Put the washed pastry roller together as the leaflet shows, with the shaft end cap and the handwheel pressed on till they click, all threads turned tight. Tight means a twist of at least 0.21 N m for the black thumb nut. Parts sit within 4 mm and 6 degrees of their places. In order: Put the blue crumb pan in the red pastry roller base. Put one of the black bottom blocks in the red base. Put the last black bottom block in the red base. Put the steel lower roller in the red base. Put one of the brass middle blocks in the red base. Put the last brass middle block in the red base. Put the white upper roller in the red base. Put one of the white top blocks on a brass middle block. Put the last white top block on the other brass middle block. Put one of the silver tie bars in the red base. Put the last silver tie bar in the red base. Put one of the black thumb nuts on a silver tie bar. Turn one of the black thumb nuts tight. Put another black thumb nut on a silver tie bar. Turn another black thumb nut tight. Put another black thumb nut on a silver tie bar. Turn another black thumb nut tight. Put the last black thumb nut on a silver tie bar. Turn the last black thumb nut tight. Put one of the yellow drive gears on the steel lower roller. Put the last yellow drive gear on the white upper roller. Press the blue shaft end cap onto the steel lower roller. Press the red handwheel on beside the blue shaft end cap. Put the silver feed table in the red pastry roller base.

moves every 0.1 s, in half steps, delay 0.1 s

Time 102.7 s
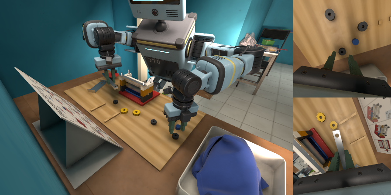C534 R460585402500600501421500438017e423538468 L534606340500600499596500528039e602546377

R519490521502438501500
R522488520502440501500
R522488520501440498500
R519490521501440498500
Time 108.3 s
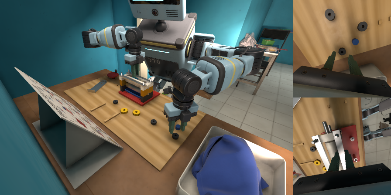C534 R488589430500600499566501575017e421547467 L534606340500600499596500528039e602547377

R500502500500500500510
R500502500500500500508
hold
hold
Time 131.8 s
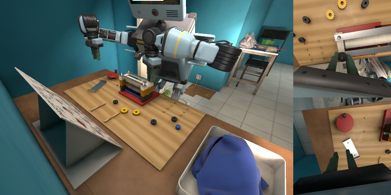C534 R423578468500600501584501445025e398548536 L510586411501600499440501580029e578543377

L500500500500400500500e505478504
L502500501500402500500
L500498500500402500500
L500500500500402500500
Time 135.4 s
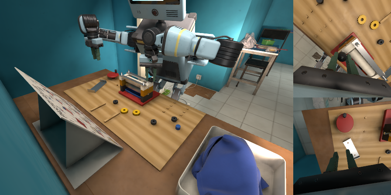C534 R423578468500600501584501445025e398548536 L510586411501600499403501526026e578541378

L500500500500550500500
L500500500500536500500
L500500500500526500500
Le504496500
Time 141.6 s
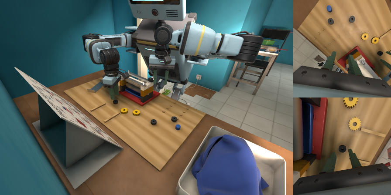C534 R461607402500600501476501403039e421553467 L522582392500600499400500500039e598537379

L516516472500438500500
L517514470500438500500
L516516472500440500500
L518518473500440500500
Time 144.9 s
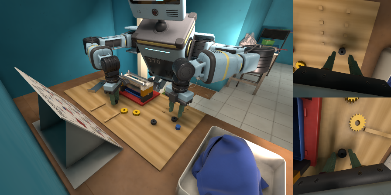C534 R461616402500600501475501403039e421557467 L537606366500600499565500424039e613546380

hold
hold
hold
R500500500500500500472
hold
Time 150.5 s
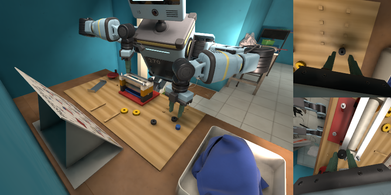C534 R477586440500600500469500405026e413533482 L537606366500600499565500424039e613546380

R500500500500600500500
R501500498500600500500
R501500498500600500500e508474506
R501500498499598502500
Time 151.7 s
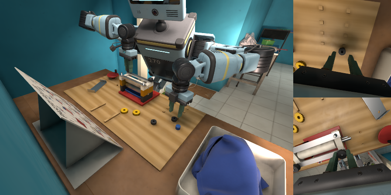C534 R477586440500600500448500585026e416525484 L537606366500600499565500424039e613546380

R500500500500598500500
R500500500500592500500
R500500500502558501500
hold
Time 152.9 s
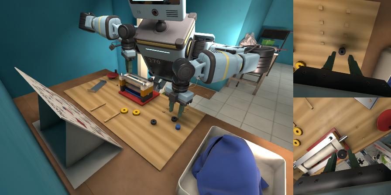C534 R478586440499600500439499579034e414530482 L537606366500600499565500424039e613546380

R499500502500394500500
R500500500500394500500
R500502500501394498500e495520496
R500502500500394500500
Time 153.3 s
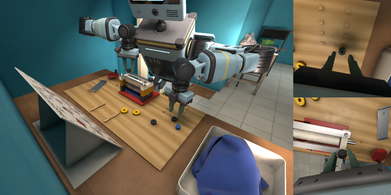C534 R477586440499600500402499520034e414534481 L537606366500600499565500424039e613546380

R500500500500394500500
R500500500500396500500
R498500499500396500500
R498500499500394500500e498520495
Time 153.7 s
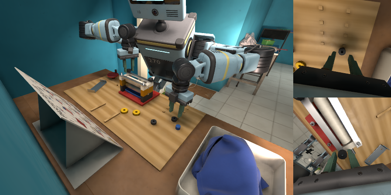C534 R477586440499600500423499436034e413540479 L537606366500600499565500424039e613546380

R500500500500394500500
R500500500500394500500e500516496
R500502500500394500500
R501500498500396500500
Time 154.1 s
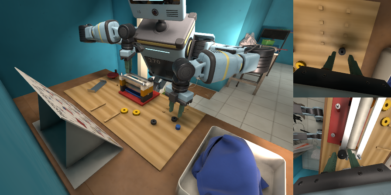C534 R477586440499600499494499400034e412544478 L537606366500600499565500424039e613547380

R501500498500394500500e501520494
R501500498500394500500
R502502501500394500500e502514494
R500502500502394501500e499490502
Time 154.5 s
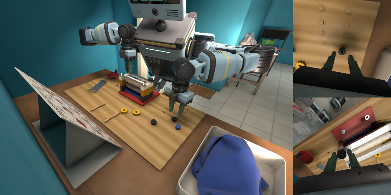C534 R477586439500600499568500427034e413548477 L537606366500600499565500424039e613546380

R500500500500394500500
R500498500500396500500e501506498
R500500500500394500500e502492501
R500500500500394500500e501488503
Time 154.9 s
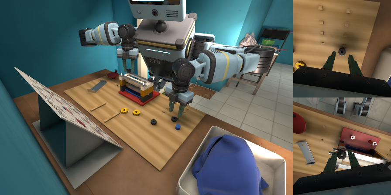C534 R477586439500600500599500488034e413548477 L537606366500600499565500424039e613546380

R499500502500396500500
R500500500500402500500e502512494
R500500500500438500500
hold
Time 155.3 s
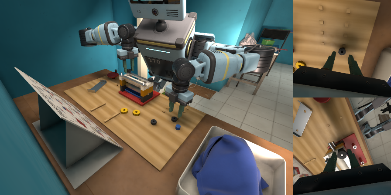C534 R477586439500600500575500566034e413548477 L537607366500600499565500424039e613547380

hold
hold
R500500500500506500481
R500500500500518500500
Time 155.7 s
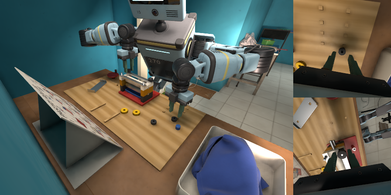C534 R477586439500600500573500569032e413548477 L537606366500600499565500424039e613546380

R500500500500552500500
R500500500500586500500
R500502500500602500500e499480506
R500502500500604500500
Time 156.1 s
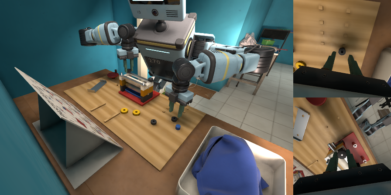C534 R477586439500600500593500537026e413547477 L537606366500600499565500424039e613546380

R500502500500604500500e498480506
R500502500500604500500
R500502500500604500500e501476507
R500502500500604500500
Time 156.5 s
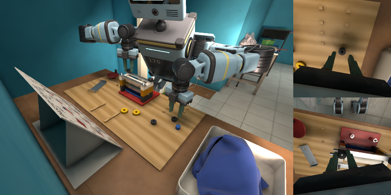C534 R477586439500600499587500451026e412541479 L537606366500600499565500424039e613546380

R500502500500604500500
R500502500500604500500
R502502501500604500500e505478504
R502502501500604500500
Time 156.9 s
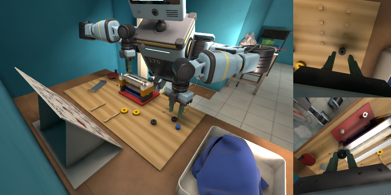C534 R477586439499600499526500403026e413537481 L537606366500600499565499424039e613546380

R502500501500604500500e503474508
R502500501500604500500
R502500501500604500500
R502500501500604500500e506474507
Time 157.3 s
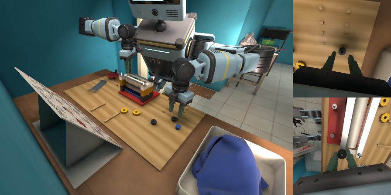C534 R477586440499600500449499414026e414532482 L537606366500600499565500424039e613546380

R502500501500604500500
R501500498500604500500
R501500498500604500500e508476506
R501500498500606500500
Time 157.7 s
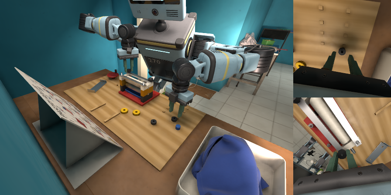C534 R477586440499600500403499476026e415526484 L537606366500600499565500424039e613546380

R501500498500604500500
R501500498500604500500e509472508
R501500498500604500500e507482505
R501500498500604500500e502496501
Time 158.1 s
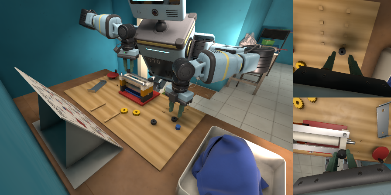C534 R477586440499600500410499544026e417522485 L537606366500600499565499424039e613546380

R501500498500604500500e502496501
R501500498500604500500e498504499
R500500500500604500500
R500500500500598500500
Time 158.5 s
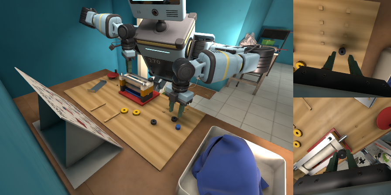C534 R477586440500600500479500598026e417521485 L537606366500600499565500424039e613546380

R500500500500560500500
R500500500500520500500
hold
hold
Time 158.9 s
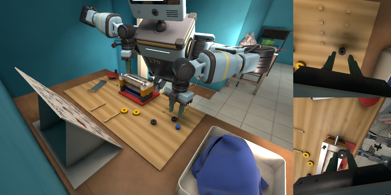C534 R478586440500600500515500599026e418519486 L537606366500600499565500424039e613546380

R500500500500454500510e491526490
R500500500500410500509e483548484
R500500500500396500500
R500502500500394500500
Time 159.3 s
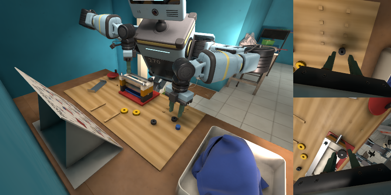C534 R478586440500600500482500598035e416524484 L537606366500600499565500424039e613546380

R500500500500394500500
R499500502500396500500
R497500501500396500500e495518496
R498502499500394500500
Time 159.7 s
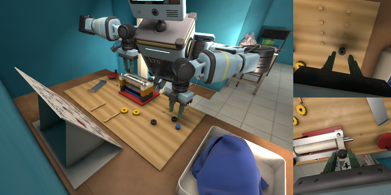C534 R477586440500600501417499555035e414531482 L537606366500600499565500424039e613546380

R500500500500394500500
R500500500500394500500e497514497
R500500500498394499500e500504500
R500500500500394500500
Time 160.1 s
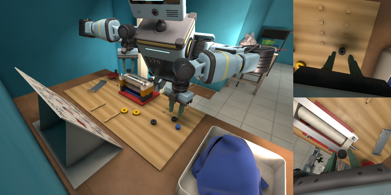C534 R477586440499600500405499468035e413535481 L537606366500600499565500424039e613546380

R500500500500394500500
R501502498501396498500e499522493
R500500500500396500500
R500500500500394500500
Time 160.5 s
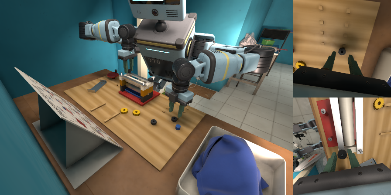C534 R477586439499600500457500410035e413540479 L537606366500600499565500424039e613546380

R500502500500394500500e501518494
R501500498500394500500
R501500498500394500500
R501500498500394500500
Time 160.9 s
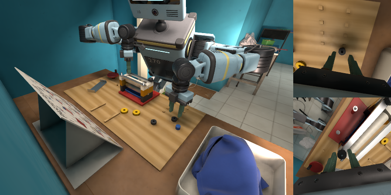C534 R477586439499600499536500407035e413545478 L537606366500600499565500424039e613546380

R500500500500394500500e500516496
R500502500500394500500
R500500500500396500500e501506498
R500500500500396500500e500502500
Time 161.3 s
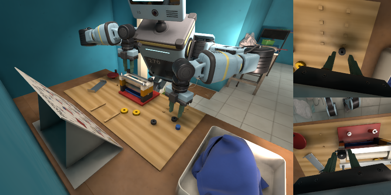C534 R477586439500600499592500462035e413548477 L537606366500600499565500424039e613546380

R500500500500394500500e498490504
R499500502500394500500e501488503
R500498500500394500500
R502500501500402500500e502512494
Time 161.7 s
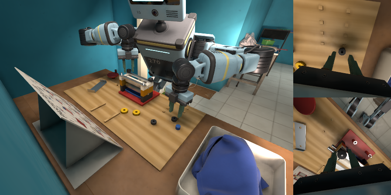C534 R477586439500600500595500531035e412547478 L537606366500600499565500424039e613547380

R500500500500440500500
R500500500500478500500
hold
hold
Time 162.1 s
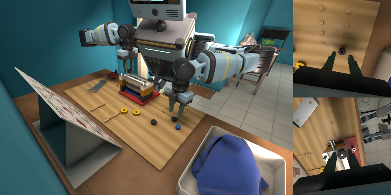C534 R477586439500600500570500571035e413549477 L537606366500600499565500424039e613546380

R500500500500508500481
R500500500500520500500
R500500500500552500500
R500500500500586500500e497482507
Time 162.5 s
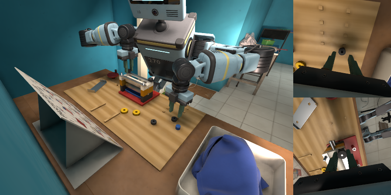C534 R477586439500600500575500566026e413548477 L537606366500600499565500424039e613546380

R500500500500602500500
R500500500500606500500
R500500500500604500500e500478504
R500500500502604501500
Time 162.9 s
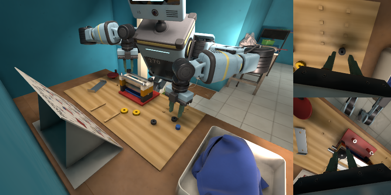C534 R477586439500600500600500500026e412545478 L537606366500600499565499424039e613547380

R500500500502606501500
R500500500500606500500e502480505
R502500501500604500500
R502500501502604501500e505474504
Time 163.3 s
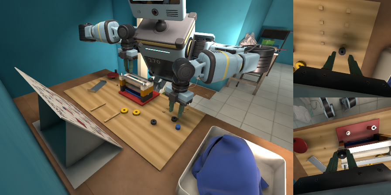C534 R477586439500600499562500422026e412540480 L537606366500600499565500424039e613546380

R502500501502604501500
R502500501500606500500
R502500501500606500500e504478506
R502500501500604500500
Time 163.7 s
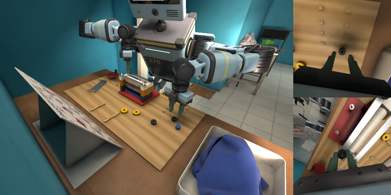C534 R477586440499600500487500401026e413534481 L537606366500600499565499424039e613546380

R502500501500604500500
R502500501500604500500e506474507
R502500501500606500500
R503500499500606500500
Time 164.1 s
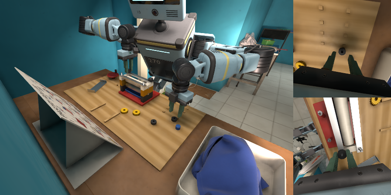C534 R477586440499600500420499440026e414529483 L537606366500600499565500424039e613546380

R501500498500604500500e508474506
R501500498500604500500
R501500498500606500500
R501500498500604500500e512472507
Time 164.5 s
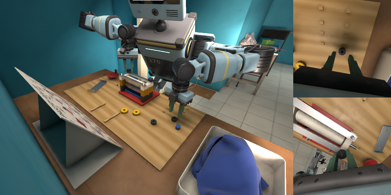C534 R477586440499600500401499516026e416524484 L537606366500600499565500424039e613546380

R501500498500602500500
R501500498500602500500e507484505
R500500500500600500500e500498500
R500500500500600500500
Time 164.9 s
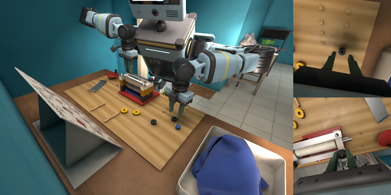C534 R478586440500600500441500581026e417520485 L537606366500600499565500424039e613546380

R500500500500602500500
R498500499500600500500
R498500499500568500500
R498500499502526501500
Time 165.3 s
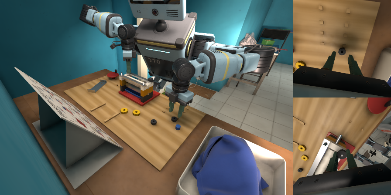C534 R478586440500600500504500600025e418517486 L537606366500600499565500424039e613546380

hold
hold
R500500500500456500510e481544488
R500500500500414500509e475570478
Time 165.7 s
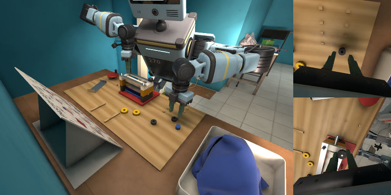C534 R478587440500600500511500599026e417520485 L537606366500600499565500424039e613546380

R499500502500400500500
R500500500500398500500
R500500500500398500500
R500500500500400500500e494522493
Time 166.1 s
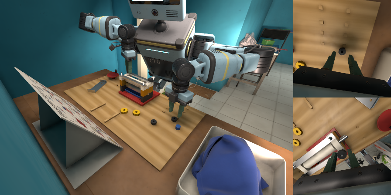C534 R477586440499600500448500585034e415528483 L537606366500600499565499424039e613546380

R500500500500400500500
R500500500500398500500
R500500500500398500500e495518496
R500500500500400500500
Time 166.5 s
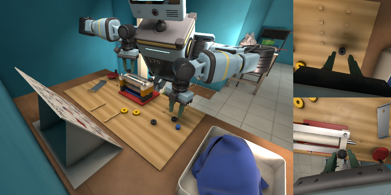C534 R477586440499600500401499515034e413534481 L537606366500600499565500424039e613546380

R500502500500400500500e502506496
R500502500500398500500
R500500500500398500500
R500500500500400500500e498518495
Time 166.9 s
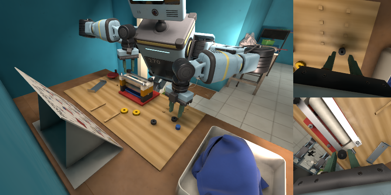C534 R477587440499600500414499450034e413536481 L537606366500600499565500424039e613546380

R500500500500400500500
R500500500500398500500
R500500500500400500500
R498500499500400500500e500516496
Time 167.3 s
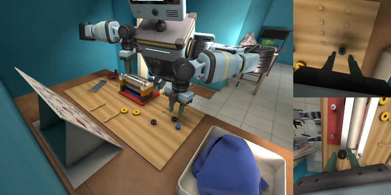C534 R477586440499600499473499404034e413541479 L537606366500600499565500424039e613546380

R501500498500398500500
R501500498500398500500
R500502500500400500500e502514494
R500500500500400500500
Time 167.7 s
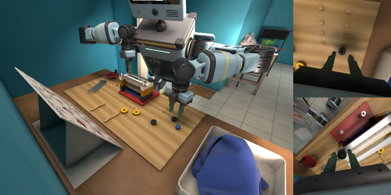C534 R477587439500600499556500417034e412546478 L537606366500600499565500424039e613546380

R500500500500398500500
R500500500500398500500e499496502
R500500500500400500500e504484502
R500500500500408500500
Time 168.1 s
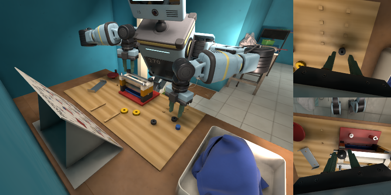C534 R477587439500600499598500480034e412546478 L537606366500600499565500424039e613546380

R500502500500442500500
R500500500500480500500
hold
hold
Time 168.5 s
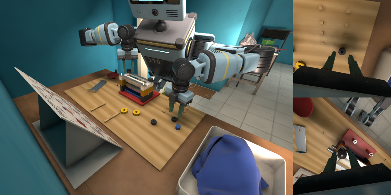C534 R477587439500600500599500515034e412548477 L537606366500600499565500424039e613546380

R500500500500506500481
R500500500500518500500
R500500500500552500500
R500500500500584500500e499478506
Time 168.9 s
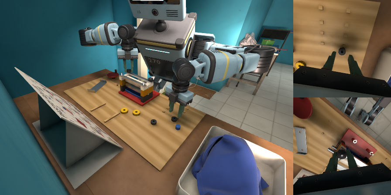C534 R477587439500600499600500504026e412547478 L537606366500600499565500424039e613546380

R500500500500598500500
R500500500500602500500
R500500500500604500500
R502500501500602500500e502478505
